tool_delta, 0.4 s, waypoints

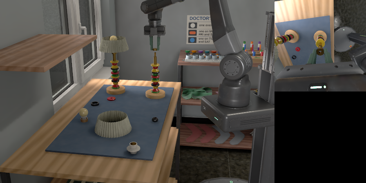R 87 413 1815, 0 100 0, 97 0 -23, 25. Base. Camera 699, -1 34 94, 100 2 0

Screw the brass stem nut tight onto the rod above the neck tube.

R500500503500500500494 B500500500
